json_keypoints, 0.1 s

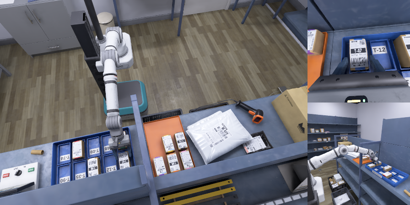R 43 -872 63, 4 -61 -79, -100 -6 -1, 68. Base. Camera 193 -1120 1112, 6 47 -88, 99 -16 -1
{"arm": {"points": [38.1, -798.4, 157.4, 87.2, -869.2, 63.0, -0.6, -874.8, 62.5]}, "base": [0.0, 0.0, 0.000]}

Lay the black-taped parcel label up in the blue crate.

{"arm": {"points": [35.4, -762.9, 190.4, 84.5, -833.5, 95.8, -3.2, -839.1, 95.3]}}
